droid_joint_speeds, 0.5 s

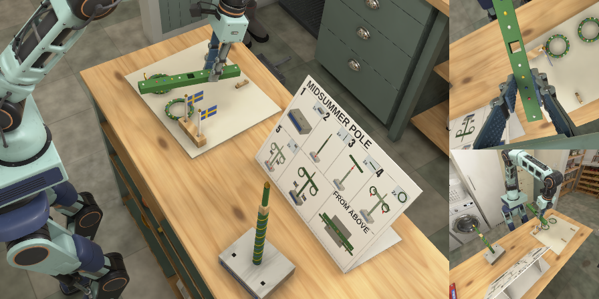R joints 24 39 28 74 -14 87 12, 532 -57 280, -26 5 -96, 15 99 1, 27. Torso joints 401. Base. Camera 86 -904 1168, 31 53 -79, 87 -49 1

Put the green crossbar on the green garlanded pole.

[0.37, -0.27, 0.14, 0.02, -0.31, 0.18, -1.45, 0.87, 0.000, 0.000, 0.000, 0.000]
